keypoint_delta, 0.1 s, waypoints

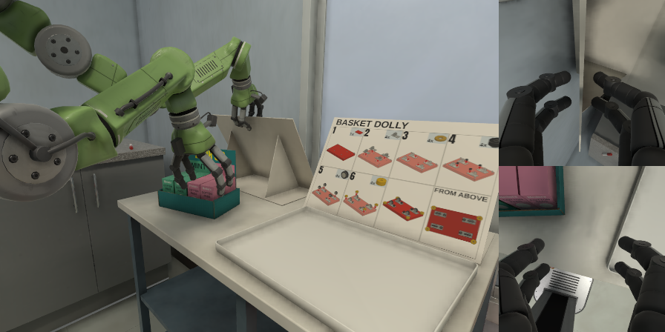R -104 186 636, 17 94 30, 87 0 -49, 90, tips 18 -53 147, 18 53 147, -18 52 147, -18 -53 147. L -1 75 1015, 13 82 56, -65 49 -57, 27, tips 19 21 146, 18 -21 147, -18 -22 146, -18 21 147. Base. Camera 320, 0 23 97, 100 1 0

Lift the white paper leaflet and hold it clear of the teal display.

R501500500496499502503500497t500501500i500500500m500500500r500500500 L500500500505496504495504495t500496500i500505500m500505500r500495500 B499501500
